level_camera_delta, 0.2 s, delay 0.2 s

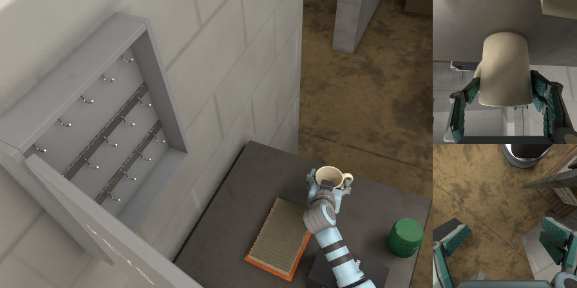R 679 947 761, 0 100 0, -96 0 -28, 120. L 197 1000 636, 29 52 80, -94 0 34, 85. Camera 1951, -11 77 63, 99 14 0

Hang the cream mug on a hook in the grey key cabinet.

R500500500 L500501499500500500460
